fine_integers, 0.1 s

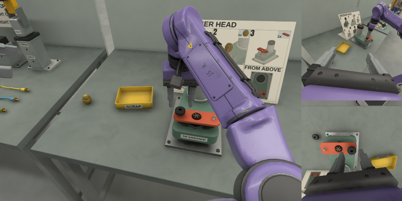R 481 -361 1019, 0 0 -100, -9 100 0, 45. L 427 70 1171, 48 -79 -38, -87 -50 -5, 94. Base. Camera 71 -366 1391, 73 16 -67, 16 -98 -7
48110,-36072,101870,-1389,31364,-33,4487,42727,6978,117141,19308,-11605,13300,9400,0,0,0

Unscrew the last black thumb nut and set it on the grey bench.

48121,-36077,101456,-1394,31363,-35,4488,42716,6978,117145,19306,-11606,13302,9400,-3,0,-1
